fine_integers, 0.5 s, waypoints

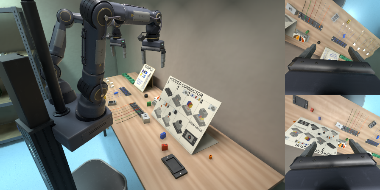R 369 -341 406, 0 0 -100, 0 100 0, 110. L 511 63 369, 0 0 -100, 0 100 0, 110. Base. Camera -359 -838 669, 70 55 -46, 61 -79 -4
36917,-34073,40552,1,-31379,-20,11000,51094,6274,36942,7,-31379,-18,11000,0,0,0

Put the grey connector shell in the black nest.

36632,-34097,40646,1,-31409,-23,11000,50830,6233,37102,1,-31411,-20,11000,1905,198,249
